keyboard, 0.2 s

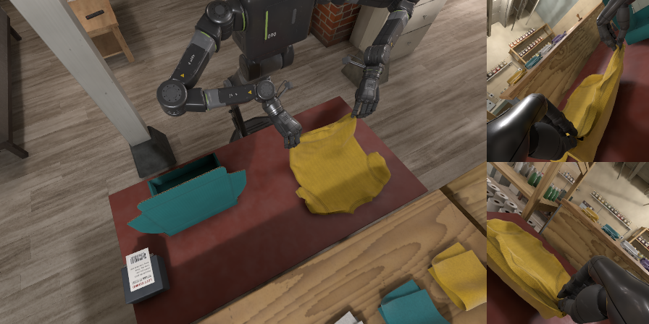R 153 784 509, 20 95 -23, 61 -30 -73, 0, tips 15 39 125, 21 50 125, 4 48 126, -13 47 122, -27 49 109. L 404 781 632, -8 95 -29, 27 30 92, 0, tips 14 -40 125, 21 -51 126, 2 -49 125, -13 -47 121, -28 -49 109. Base. Camera 932, -4 88 48, 100 5 0

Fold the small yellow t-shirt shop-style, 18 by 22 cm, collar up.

R> a10 f20 w20 i1 j1 L> a10 f21 w20 i1 e1
